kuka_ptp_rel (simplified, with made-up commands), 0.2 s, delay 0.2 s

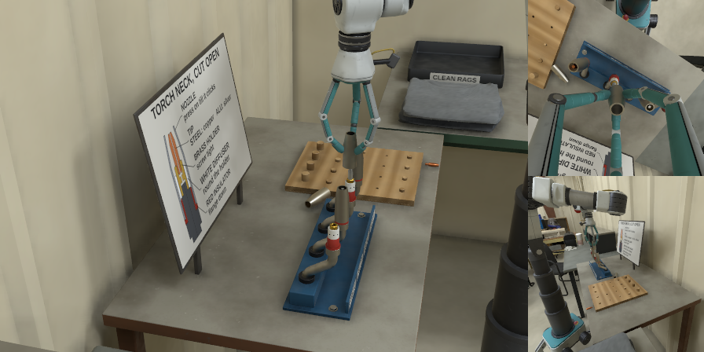R joints 70 50 -80 141 77 -96 30, 384 -125 249, 1 1 -100, 50 86 2, 22, tips 0 -16 199, 15 9 199, -15 9 199. Torso joints 504. Base. Camera 831 1052 869, -20 -86 -48, -97 24 -2

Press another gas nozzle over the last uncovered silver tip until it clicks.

PTP_REL {A1 -0.87, A2 -0.12, A3 -0.62, A4 -0.36, A5 -1.38, A6 0.45, A7 -0.21}
GRIP(6.9)
